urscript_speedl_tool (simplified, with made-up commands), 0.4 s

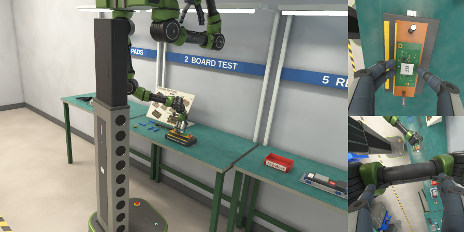R 95 -48 1479, 0 100 0, 79 0 62, 126, tips 0 -75 146, 12 74 147, -12 74 147. L 98 696 1725, -1 100 0, 64 0 77, 43, tips 0 31 145, 12 -29 147, -12 -29 146. Base. Camera 1572, 2 32 95, 100 -6 0

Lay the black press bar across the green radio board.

right: speedl(in_tool([0.000, 0.000, 0.000, 0.00, 0.00, 0.00]), a=5)
right: rq_move(0)
right: set_thumb([0.000, 0.000, 0.000])
right: set_index([0.000, 0.000, 0.000])
right: set_middle([0.000, 0.000, 0.000])
left: speedl(in_tool([0.026, 0.011, -0.102, 0.00, 0.00, 0.00]), a=5)
left: rq_move(170)
left: set_thumb([0.000, -0.004, 0.000])
left: set_index([0.000, 0.000, 0.000])
left: set_middle([0.000, 0.000, 0.000])
set_base([0.000, 0.000, 0.000])
